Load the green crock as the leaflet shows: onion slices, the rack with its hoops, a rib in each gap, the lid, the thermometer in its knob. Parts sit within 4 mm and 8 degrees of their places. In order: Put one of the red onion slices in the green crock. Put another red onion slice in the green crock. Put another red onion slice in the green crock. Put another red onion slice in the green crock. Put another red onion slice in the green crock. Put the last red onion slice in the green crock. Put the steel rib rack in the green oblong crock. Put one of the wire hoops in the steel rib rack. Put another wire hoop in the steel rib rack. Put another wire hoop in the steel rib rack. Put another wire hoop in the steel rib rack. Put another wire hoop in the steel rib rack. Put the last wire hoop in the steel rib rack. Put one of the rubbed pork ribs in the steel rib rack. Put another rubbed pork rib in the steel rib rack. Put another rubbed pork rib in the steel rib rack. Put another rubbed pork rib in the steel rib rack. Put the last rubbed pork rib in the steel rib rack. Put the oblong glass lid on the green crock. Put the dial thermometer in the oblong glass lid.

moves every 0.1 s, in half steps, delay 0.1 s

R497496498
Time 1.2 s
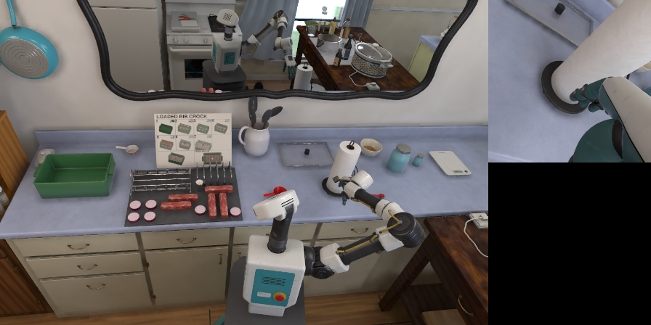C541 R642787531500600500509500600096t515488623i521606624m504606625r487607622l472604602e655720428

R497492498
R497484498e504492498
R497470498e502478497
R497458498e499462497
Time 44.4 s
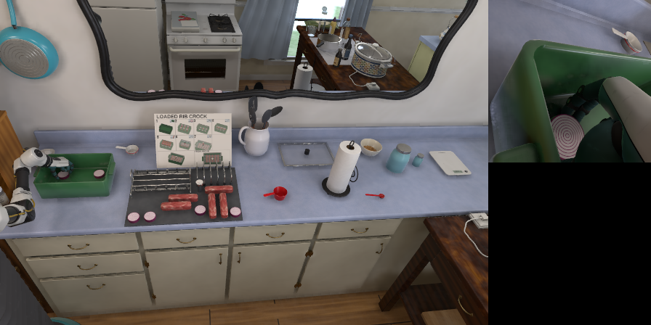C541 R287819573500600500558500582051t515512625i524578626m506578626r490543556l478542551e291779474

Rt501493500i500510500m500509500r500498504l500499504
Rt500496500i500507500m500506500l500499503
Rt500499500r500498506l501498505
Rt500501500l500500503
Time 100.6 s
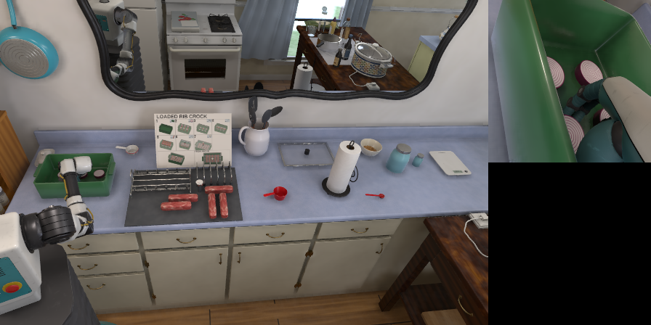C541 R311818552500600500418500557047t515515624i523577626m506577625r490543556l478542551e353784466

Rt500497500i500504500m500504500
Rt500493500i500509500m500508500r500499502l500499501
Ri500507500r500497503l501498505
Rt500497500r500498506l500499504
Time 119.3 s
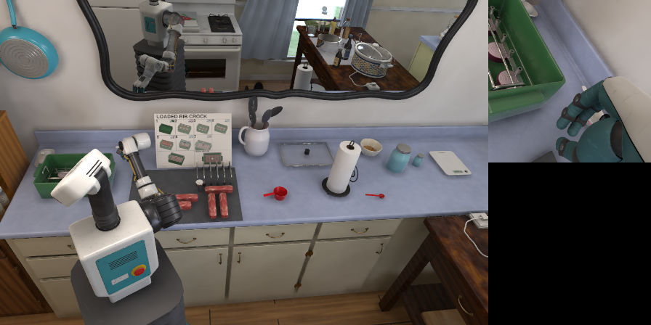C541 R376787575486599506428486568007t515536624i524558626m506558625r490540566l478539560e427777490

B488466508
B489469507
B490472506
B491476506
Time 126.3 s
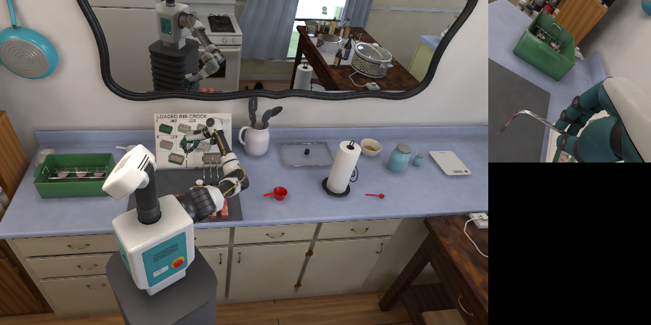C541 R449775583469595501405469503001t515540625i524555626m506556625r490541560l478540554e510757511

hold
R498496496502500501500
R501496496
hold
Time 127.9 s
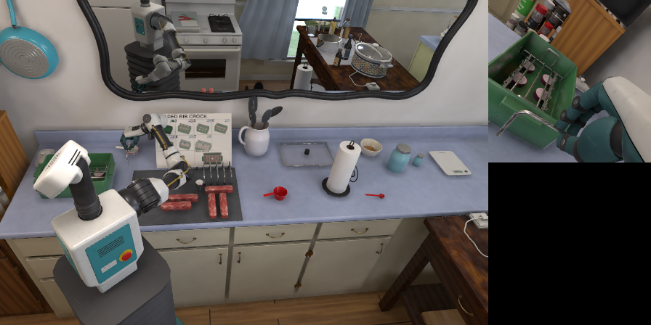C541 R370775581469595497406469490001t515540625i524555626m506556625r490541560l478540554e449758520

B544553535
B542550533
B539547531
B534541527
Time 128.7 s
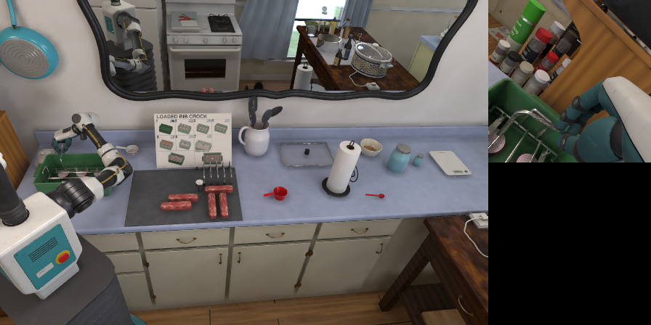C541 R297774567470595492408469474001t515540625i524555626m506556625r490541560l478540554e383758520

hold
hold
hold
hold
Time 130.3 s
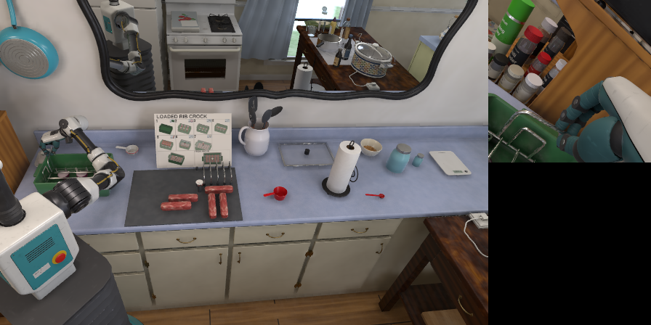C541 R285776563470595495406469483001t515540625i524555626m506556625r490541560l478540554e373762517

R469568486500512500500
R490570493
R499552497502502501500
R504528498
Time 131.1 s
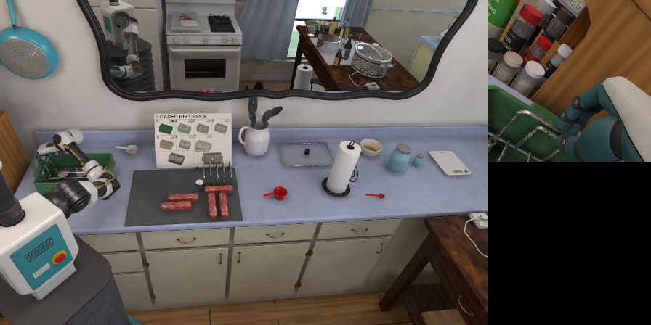C541 R279791561469595497405469491001t515540625i524555626m506556625r490541560l478540554e368772510

hold
R507502497500502500500
R511508498500506500500
R511514498500506500500t502507498i498495498m500498500
R504512498500504500500
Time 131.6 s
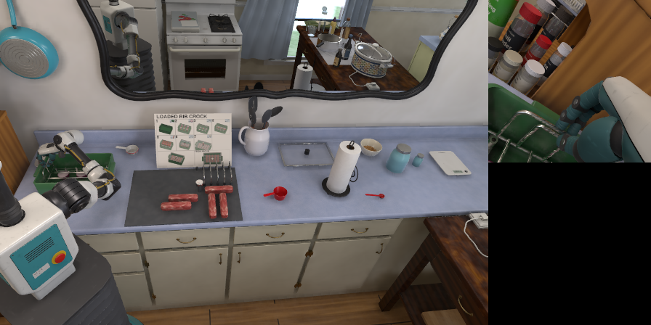C541 R279792561469595497405469492001t515540625i524555626m506556625r490541560l478540554e370773510

R498512496500502500500
R493510495
R491510496
R492508497i500497499m500497498
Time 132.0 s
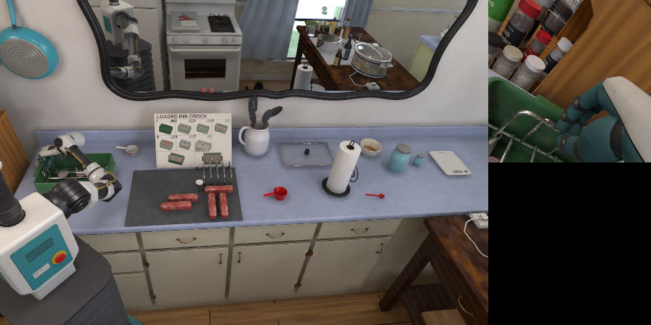C541 R280795561469595498405469494001t515540625i523554625m506557626r490541560l478540554e370774509

R495504497
hold
hold
Rt500503499
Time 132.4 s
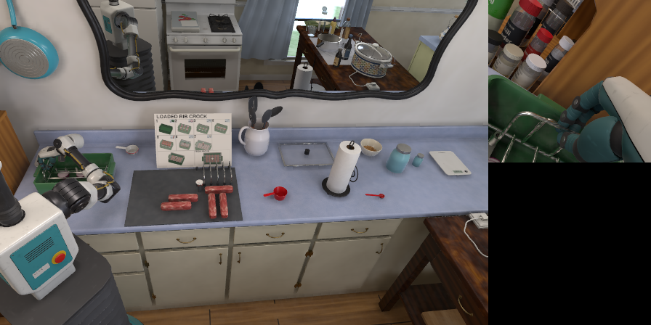C541 R278797561469595498405469494000t516543624i524553625m506554624r490541560l478540554e369775508

hold
R501482496
R501454496
R504420498
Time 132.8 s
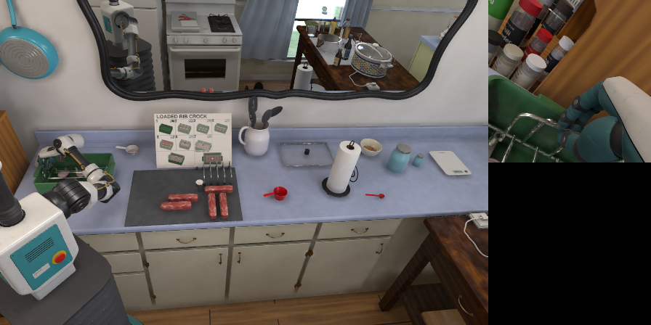C541 R278796561469595498405469494000t515543624i524553625m506554624r490541560l478540554e369774508

R510396500500502500500
R525402503497506498500
R541434507493510495500
R541468507493510495500
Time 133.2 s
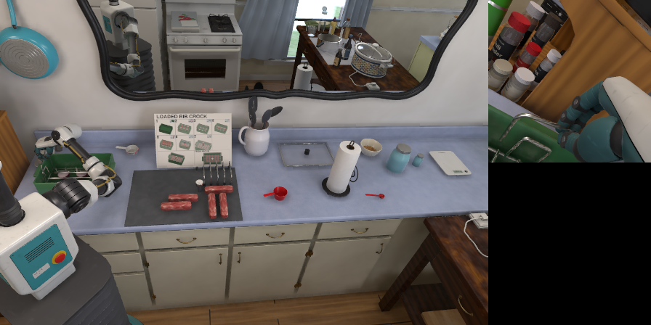C541 R280779561470595498405469496000t515543624i524553625m506554624r490541560l478540554e371769513

R525488503
hold
hold
hold
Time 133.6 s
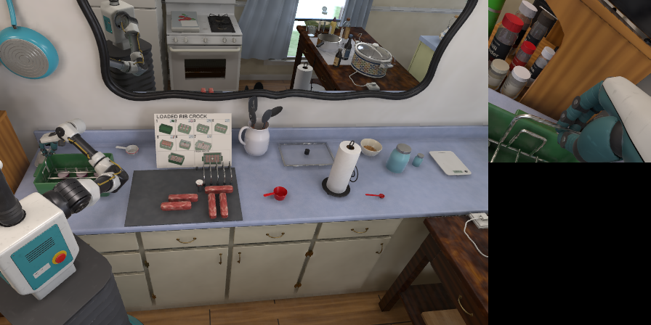C541 R286776562471596497404471501000t515543624i524553625m506554624r490541560l478540554e377765515

hold
hold
B495496501
B486491502
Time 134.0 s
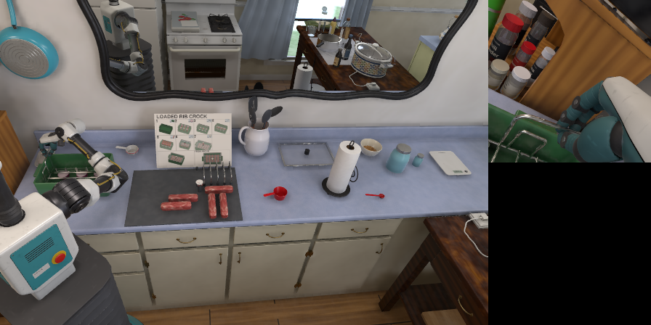C541 R286776562471596497404471501000t515543624i524553625m506554624r490541560l478540554e378765515

B478486503
B476485503
B479487503
B487492502
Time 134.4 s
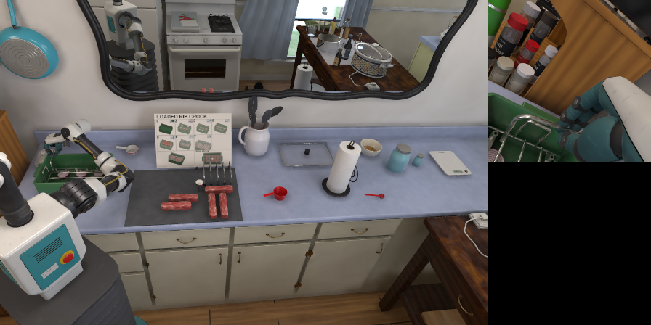C541 R294776562471596496404471500000t515543624i524553625m506554624r490541560l478540554e387764516

hold
hold
hold
hold
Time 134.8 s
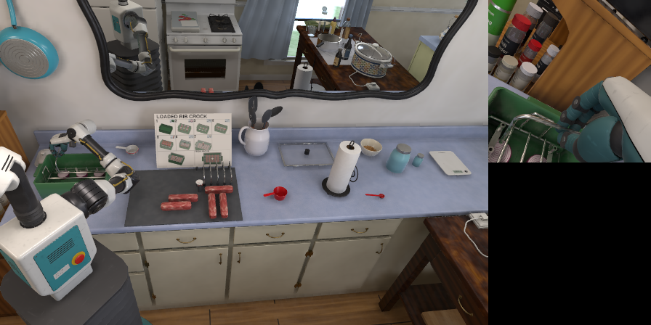C541 R297775561471596496404471500000t515543624i524553625m506554624r490541560l478540554e388765515

hold
hold
hold
hold
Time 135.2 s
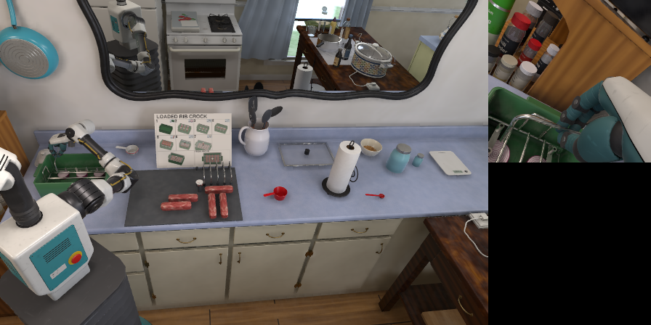C541 R297776562471596496404471500000t515543624i524553625m506554624r490541560l478540554e389765515

hold
hold
R504498498
R520506502497506498500
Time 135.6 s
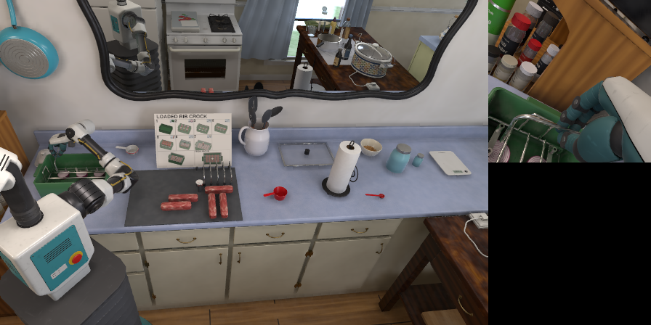C541 R297776561471596496404471500000t515543624i524553625m506554624r490541560l478540554e389765515

R536520508495510497500
R536550508493510495500
R525574505
R510574500498502499500
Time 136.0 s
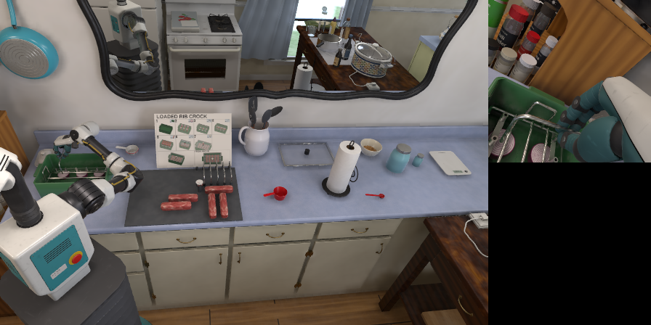C541 R302781563473596495404473505000t515544624i524553625m506554624r490541560l478540554e395764515

R502556497
R499530497
hold
hold
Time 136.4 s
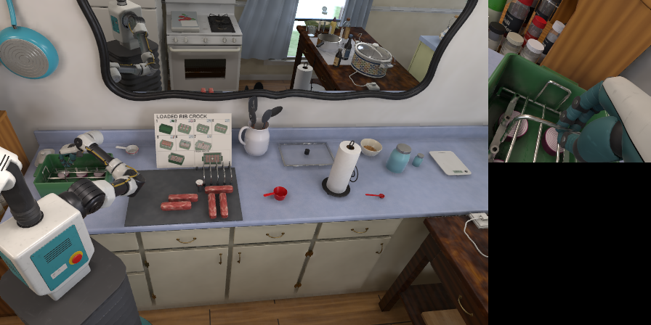C541 R303793563474596494404474507000t515544624i524553625m506554624r490541560l478540554e396768512

hold
hold
R506502499498504499500
R510506500496506499500
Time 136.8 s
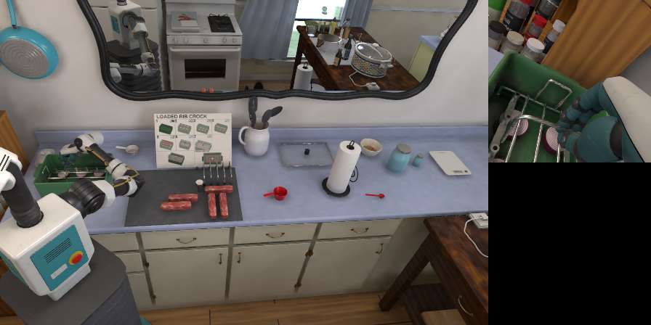C541 R304793563474596494404474506000t515544624i524553625m506554624r490541560l478540554e396768512

R513512499494506498500
R509510497496504499500
R502512497
R495512497
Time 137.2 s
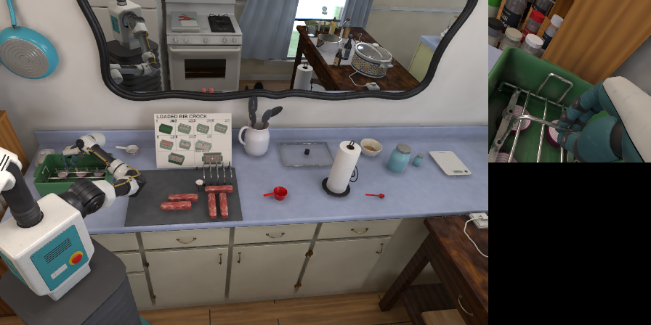C541 R306795564474596492404475511000t515544624i524553625m506554624r490541560l478540554e398767512

R491512496
R491512496
hold
hold
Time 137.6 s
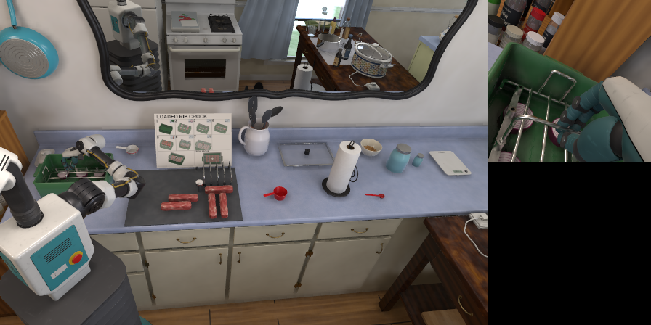C541 R304799563474596492404475511000t515544624i524553625m506554624r490541560l478540554e396770511

R499496497500500500500
hold
hold
R502508497
R504518498
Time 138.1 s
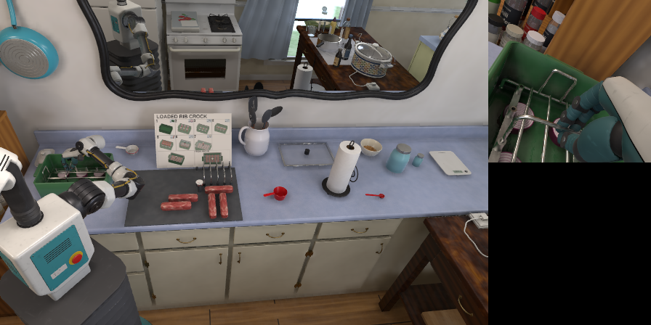C541 R304799563474596492404475511000t515544624i524553625m506554624r490541560l478540554e396770511

R504518498
hold
hold
hold
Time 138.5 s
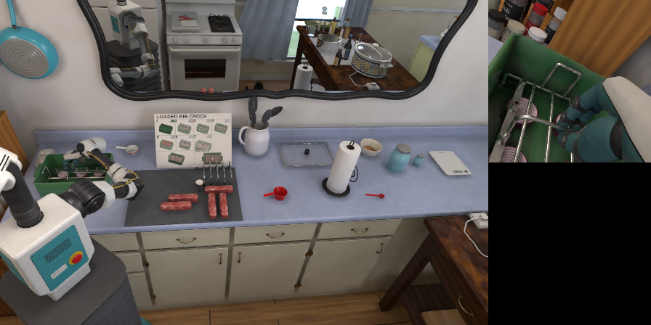C541 R305802563474596492404475511000t515544624i524553625m506554624r490541560l478540554e396771510

Rt500499500i500499500m500500501r500500502l500500502
Rt500497500i500501500m500501500r500498503
Rt500490500i501508500m500508500r500498503
R499496497t500490500i500508500m500507500r500499503l500500502
hold
Rm500501501l500500502
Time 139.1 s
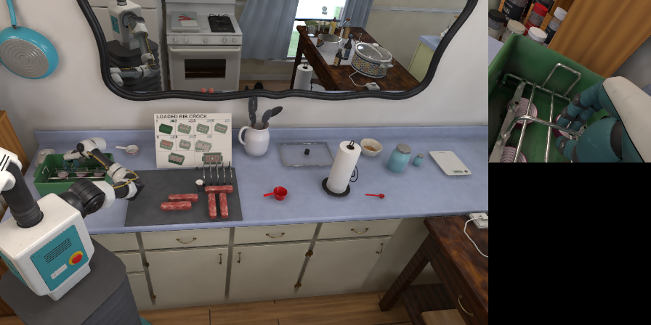C541 R305802563474596492404475511009t515535624i524559625m506560624r490539563l478540557e396771510

Rr500501501
Rr500501501
R499490497r500501501l501499501
R499476497r500500501
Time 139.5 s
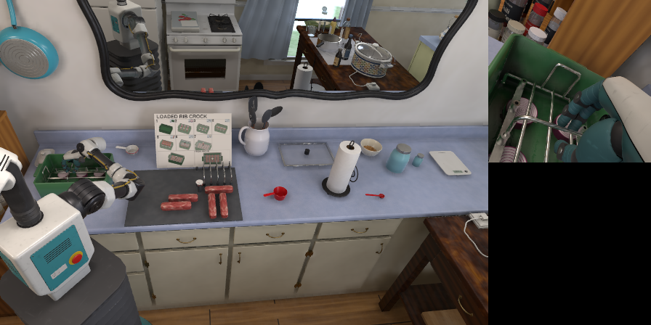C541 R305802563474596492404475511014t515532624i524561625m506561625r490540565l478540559e396771510

R499460497
R499452497
R506440499500498500500
R514426505502496501500
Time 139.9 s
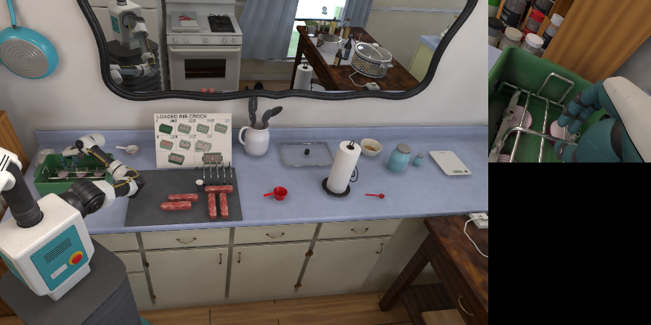C541 R305795563474596492404475511014t515532624i524561625m506561625r490540566l479539559e397768512

R534430514503488502500
R557454527505478503500
R566480531507474505500
R557492527507478505500
